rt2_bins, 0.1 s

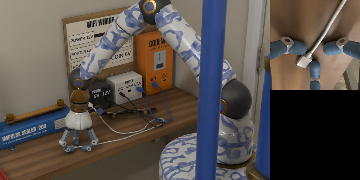R 416 342 1, 2 11 -99, -98 18 0, 30, tips 0 -23 132, 19 11 132, -20 12 132. Base. Camera -832 681 790, 83 -37 -41, -41 -91 -2

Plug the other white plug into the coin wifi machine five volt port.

0 128 129 128 128 128 128 202 128 129 127 127 127 128 129 128 128 128 128 128
